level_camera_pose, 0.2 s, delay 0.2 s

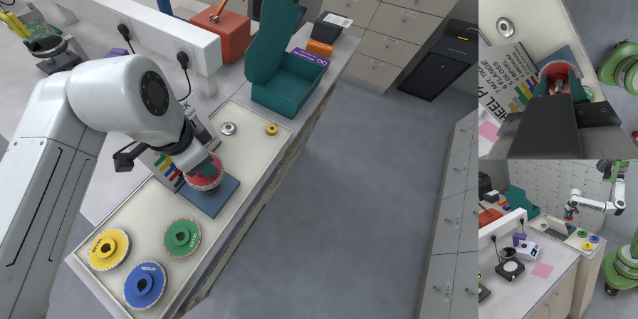R -73 366 202, 22 96 16, 59 0 -81, 40. Base. Head 8 60. Camera 520, 0 87 50, 100 0 0
R482591300522596516559500419040 B500500500 E500500

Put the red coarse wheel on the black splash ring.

R481600300542585531559500419034
